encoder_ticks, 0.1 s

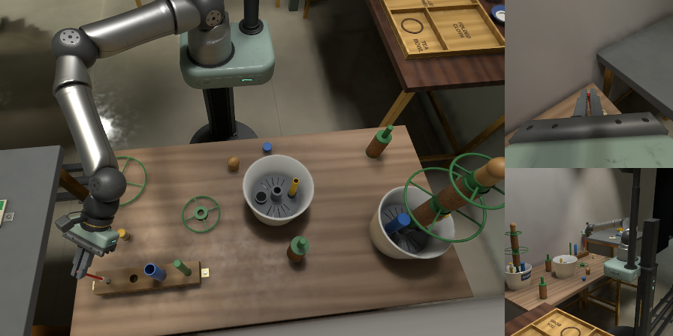R joints 64 81 76 86 42 -51 80, 740 -334 219, 72 -44 -55, -52 -85 0, 5. Torso joints 594. Camera 891 48 980, -45 6 -89, 10 99 1
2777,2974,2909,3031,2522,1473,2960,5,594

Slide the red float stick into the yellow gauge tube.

2795,2954,2925,3089,2533,1466,2955,0,594
